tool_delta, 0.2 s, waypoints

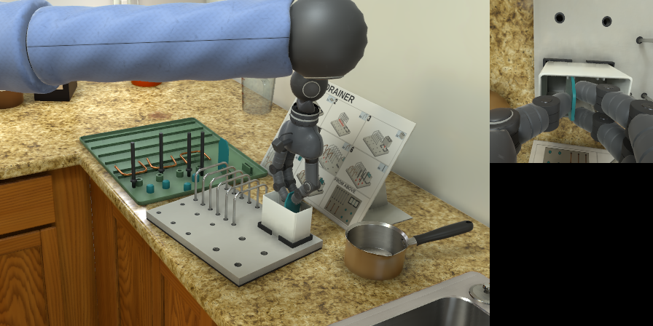R 139 702 1339, -4 100 5, -65 -7 76, 0, tips 0 -10 177, 15 12 178, -15 11 178. Base. Camera 839, 2 43 90, 100 -4 0

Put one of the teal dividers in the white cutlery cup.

R500499509500500500500t500508497i500494498m500494498
